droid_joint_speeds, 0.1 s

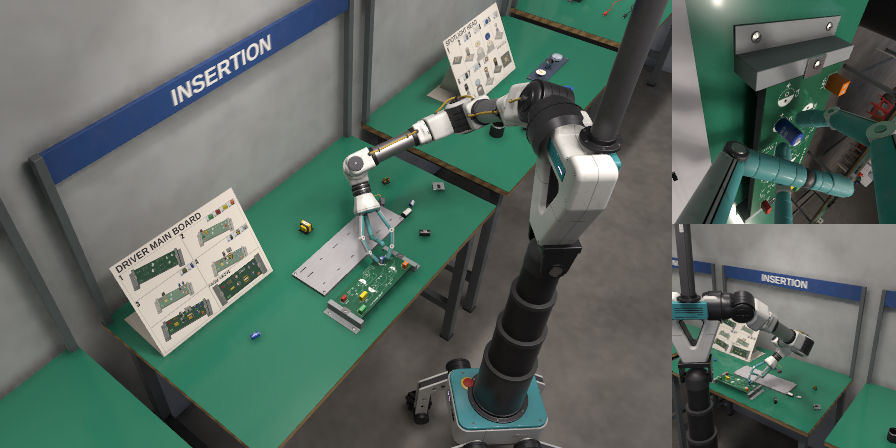R joints 20 52 -40 82 106 -80 -105, 387 -258 44, -24 73 -64, -22 60 77, 49, tips 0 53 154, 18 9 200, -17 10 200. Torso joints 525. Base. Camera 578 1031 1513, -3 -70 -71, -100 4 0

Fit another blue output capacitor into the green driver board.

[0.00, 0.08, 0.03, 0.09, 0.05, -0.03, 0.05, 0.72, 0.000, 0.000, 0.000, 0.000, 0.000, 0.000, 0.000, 0.000, 0.000, 0.000, 0.000, 0.000, 0.00]
